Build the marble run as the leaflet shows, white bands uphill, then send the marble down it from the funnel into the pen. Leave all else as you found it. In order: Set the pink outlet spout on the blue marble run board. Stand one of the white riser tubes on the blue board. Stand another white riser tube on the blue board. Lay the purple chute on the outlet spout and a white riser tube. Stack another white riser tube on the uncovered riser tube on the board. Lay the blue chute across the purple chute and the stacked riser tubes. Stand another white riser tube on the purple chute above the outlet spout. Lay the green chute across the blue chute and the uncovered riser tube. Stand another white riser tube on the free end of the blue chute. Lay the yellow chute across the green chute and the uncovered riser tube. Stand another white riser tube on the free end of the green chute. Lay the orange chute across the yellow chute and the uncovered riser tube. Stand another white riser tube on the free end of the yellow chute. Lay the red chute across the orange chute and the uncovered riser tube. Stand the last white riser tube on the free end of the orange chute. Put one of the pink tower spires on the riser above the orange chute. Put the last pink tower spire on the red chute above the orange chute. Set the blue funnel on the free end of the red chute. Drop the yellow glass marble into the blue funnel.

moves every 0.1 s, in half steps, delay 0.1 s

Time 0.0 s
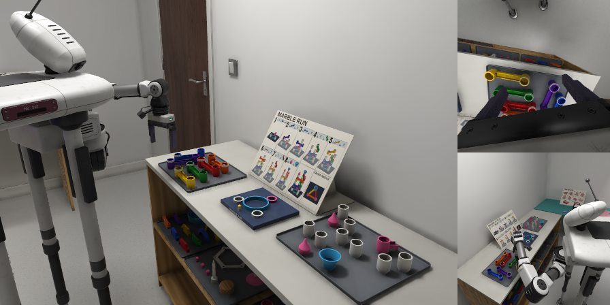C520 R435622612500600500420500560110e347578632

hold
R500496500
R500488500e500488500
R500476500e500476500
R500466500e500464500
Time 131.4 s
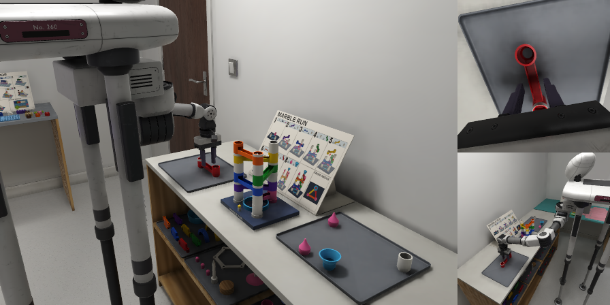C520 R480652628500600500419500442040e411571574

R500522498
hold
R500500500
R500500500500500500477
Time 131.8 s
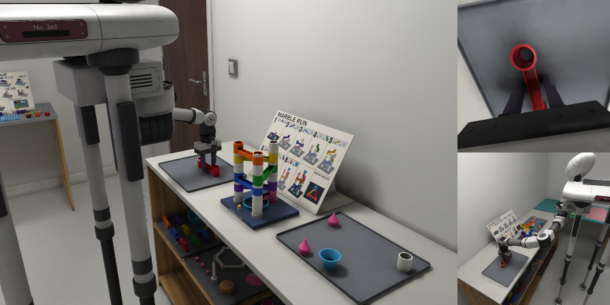C520 R479657628500600500419500442040e411574574

hold
hold
hold
hold
hold
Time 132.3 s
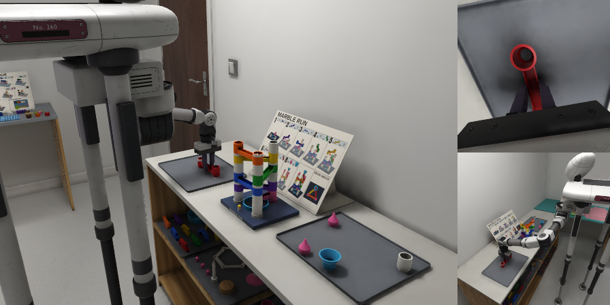C520 R480657628500600500419500442021e411574574

hold
R500500500500500500494
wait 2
R500472502
R500442502
R500410500500504500500
R500394500500508500500
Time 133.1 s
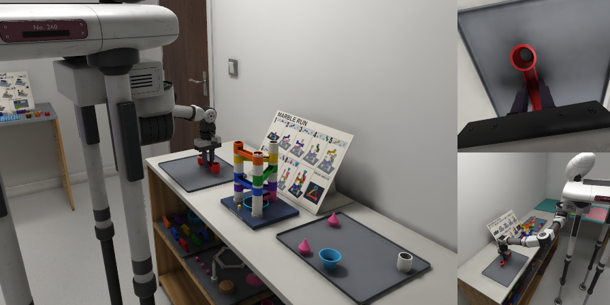C520 R480651629500600500419500442021e411571574

R500384502500516500500
R500384500500522500500
R502386494500526500500e492450492
R507388488500528500500
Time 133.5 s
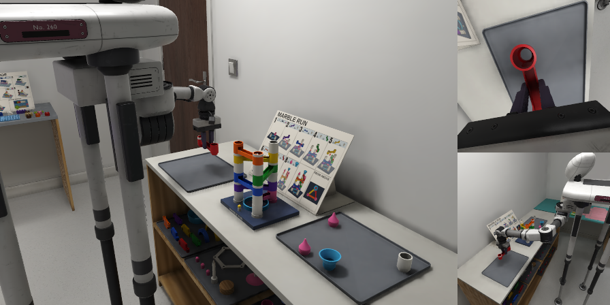C520 R480628628500600501413500451021e409559573

R518394473498528500500
R529400456498526500500
R540416436500526500500
R546432425500528500500
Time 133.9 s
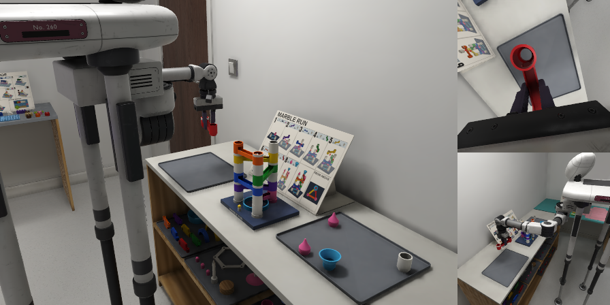C520 R483606623500600500405500469021e408549571

R551450415500528500500
R555462409498528500500
R558472403498526500500
R560480401498526500500
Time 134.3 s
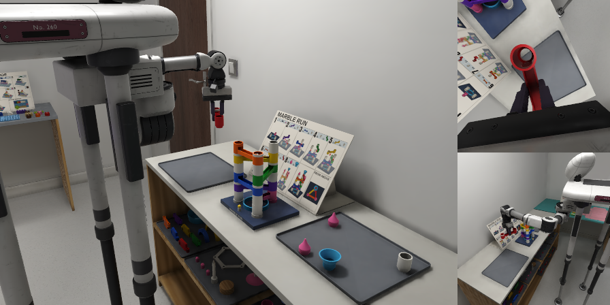C520 R493595606500600501401500488021e410542570

R560486403500526500500
R560486403500528500500
R560488401498528500500
R560488401498528500500
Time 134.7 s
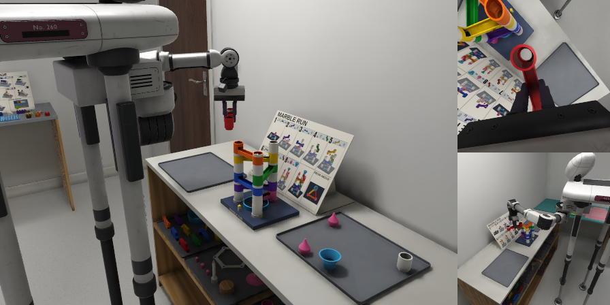C520 R506591586500600501400500507021e416539572

R560488401500526500500
R560488401500526500500
R560490401498528500500
R560494403498528500500e580480509
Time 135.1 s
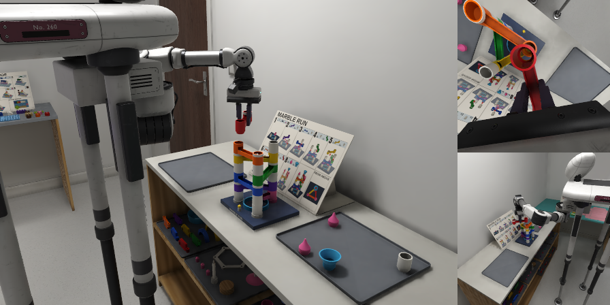C520 R518589565500600501404499526021e428536575

R560500403500526500500e584482507
R555508409500524500500e584490505
R542518428498520500500e566502506
R527524455498514500500
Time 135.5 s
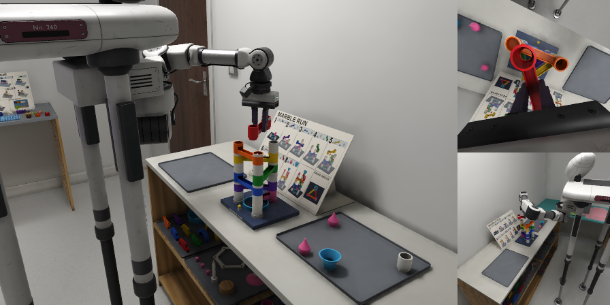C520 R530589546499600501410499544021e446533577

R513518479
R504508492500502498500
hold
hold
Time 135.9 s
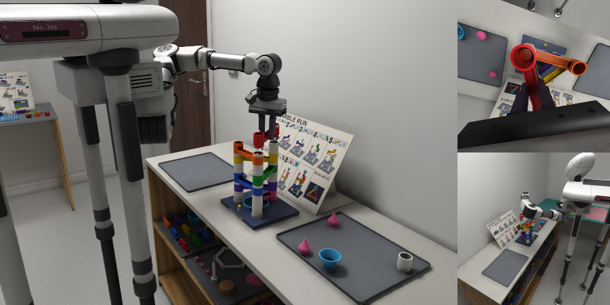C520 R534592539500600500413500550021e452534578

R500512502
R498526500
R498528500
R500522500
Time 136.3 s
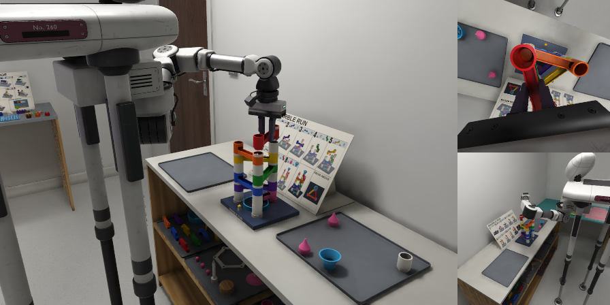C520 R534595539500600500413500550021e452535578

R500516500
R500514500
R500510500
hold
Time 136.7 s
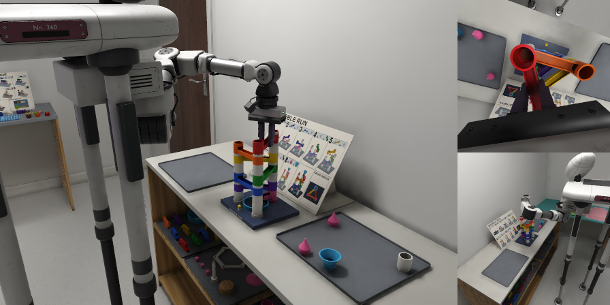C520 R534599539500600501413500550021e452537579

hold
R500500500500500500519
hold
hold
hold
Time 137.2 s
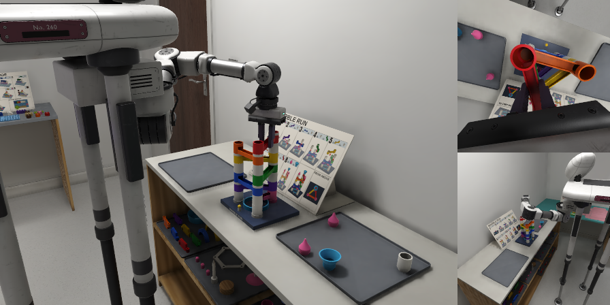C520 R534599539500600500413500550021e452537579

hold
hold
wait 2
R500474500
R502450500
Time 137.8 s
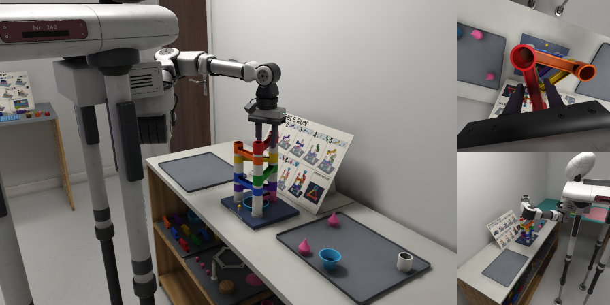C520 R534599539500600501413500550040e452537579

R506444494e510492497
R517458485e528512504
R538482466e558510499
R557502447500500500512e583500491
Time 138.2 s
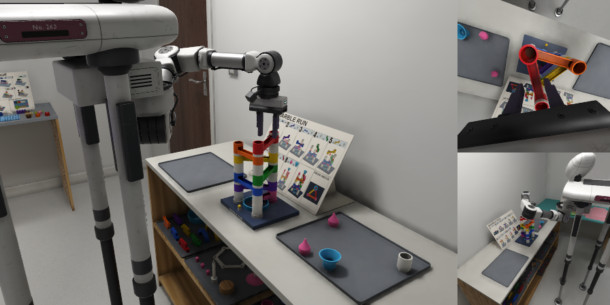C520 R535589538500600501413500550040e454536578

R570520432
R576532428500502500500
R576538428
R576540428
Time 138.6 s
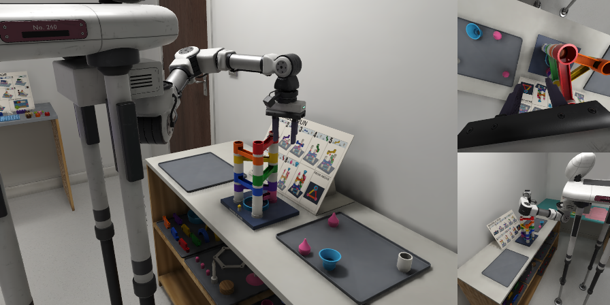C520 R549592526500600501414499550052e473536576

R576542428
R574544428
R574546430
R576544430
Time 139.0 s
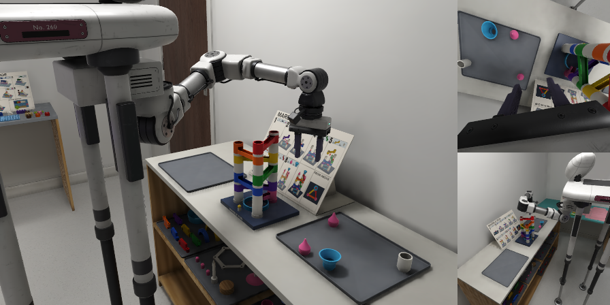C520 R564601511499600500414499550052e494539568

R576544430500502498500
R576544430
R574544430
R574544430
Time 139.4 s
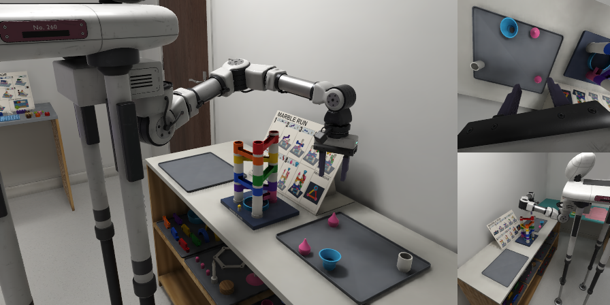C520 R580610496500600500414500551052e513545556

R576544430
R576544430
R576546430500502498500
R574548432
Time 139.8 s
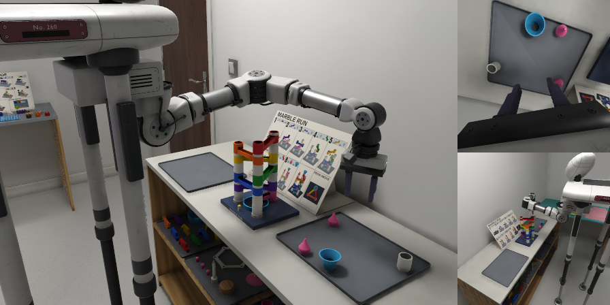C520 R596619482500600500414500551052e527552540

R574552432
R572554434
R568562440
R559566447498502498500
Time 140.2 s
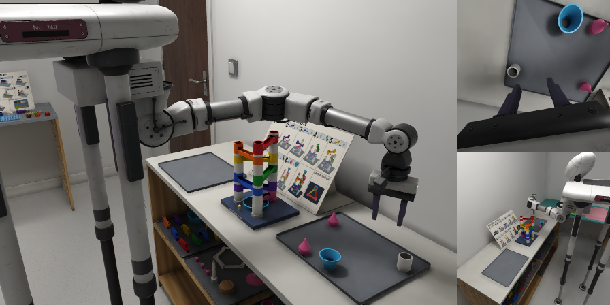C520 R611629468500600500414500552052e537561520

R542564462
R525554479
R512532493
R504512500
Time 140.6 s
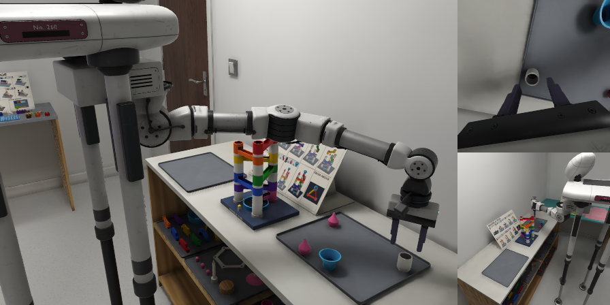C520 R620642459500600499415500552052e541570502

hold
hold
hold
hold
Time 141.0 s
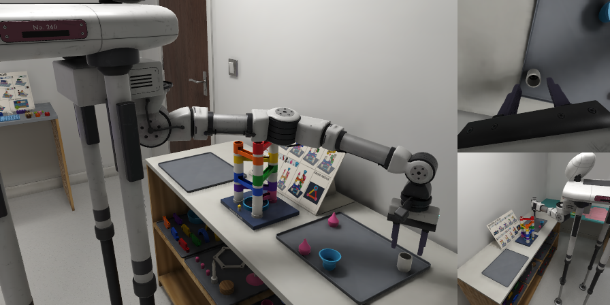C520 R620644459501600499415501552052e541571502

R500514498
R500528498
R500538498
R500536500
R498534500
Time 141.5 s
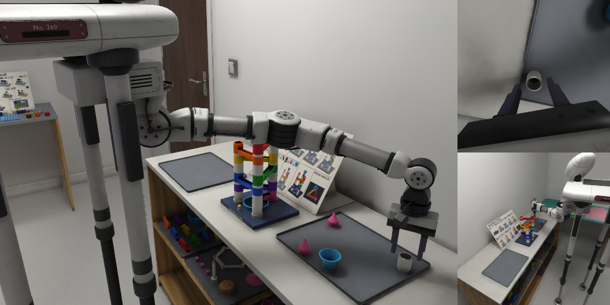C520 R620648459501600499415501552052e541574500

R500528500
R500518500
hold
hold
